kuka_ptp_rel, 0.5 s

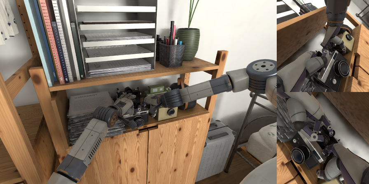R joints 104 19 -118 90 -139 46 -101, 686 -12 55, 34 -2 -94, 88 36 31, 47, tips 15 16 124, 24 78 125, 6 78 125, -10 40 66, -22 39 59. L joints 50 37 -45 97 56 -39 -6, 676 99 80, 50 -27 -82, -55 64 -54, 6, tips 60 -84 79, 22 -71 129, 4 -139 114, -17 -140 103, -39 -126 82. Torso joints 639. Base. Camera 50 266 520, 85 -29 -45, -33 -94 0

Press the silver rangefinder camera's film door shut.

R: PTP_REL {A1 0.46, A2 -1.31, A3 1.34, A4 -0.41, A5 1.24, A6 5.50, A7 3.94}
R: GRIP(46.5)
L: GRIP(5.6)
